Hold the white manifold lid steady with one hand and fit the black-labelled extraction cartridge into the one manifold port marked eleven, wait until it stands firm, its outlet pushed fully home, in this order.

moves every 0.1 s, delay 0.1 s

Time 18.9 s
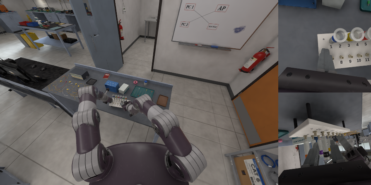C548 R459696390441546567425500434033e509607325 L429705400518590539590501456000e431599335

R502498497
R506495494
R510491489
R514488485500500500517 L501502498
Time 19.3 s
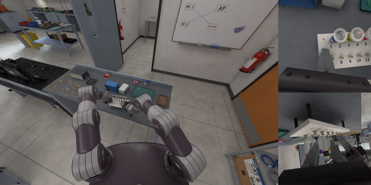C548 R460695389441546567425500434033e510606325 L429705400518590539590501456000e431599335

R517483482 L500496497
R518480480500500500540 L499488494
R517478481500500500540 L496475488
R515478483500500500515 L494467481
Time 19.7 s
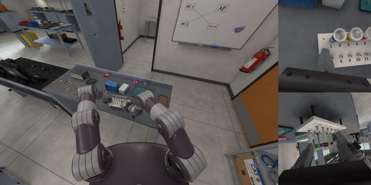C548 R467688381442547567425500434079e512596322 L429703398518591538590501456000e431596334

R511481487 L491466475
R507485491 L489469473500500500540
R504489495 L490475475499500500540
R503493498 L492482479499500500540
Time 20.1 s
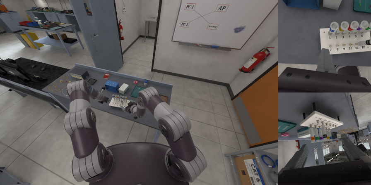C548 R471680376442547567425500434094e515587321 L424690390518590539590501457009e429581328

R502497499 L495489485499501500540
L497493490499500500540
L499496495500500500516
L501498497
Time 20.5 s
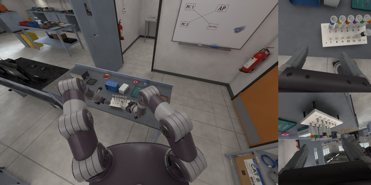C548 R472679375442547566425500434094e515586320 L422684383518591539590501457089e427575324

hold
hold
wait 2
R501499498
L502499499
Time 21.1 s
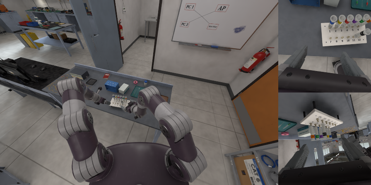C548 R472679375442547566425500434094e515586320 L422684383518590539590501456094e427575323

hold
R502499499
hold
hold
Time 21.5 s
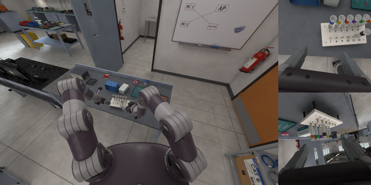C548 R472679375442547566425500434094e515585320 L422684383518590539590501456094e427575323

hold
hold
hold
hold
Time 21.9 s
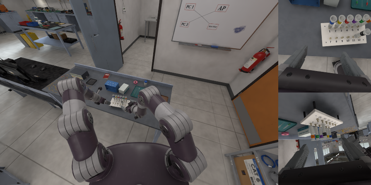C548 R472679375442547566425500434094e515585320 L422684383518590539590501456094e427575323

hold
hold
hold
hold
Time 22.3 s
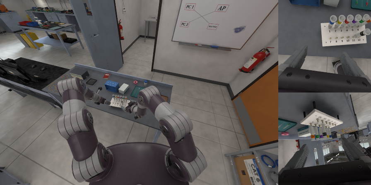C548 R472679375442547566425500434094e515585320 L422684383518590539590501456094e427575323

done
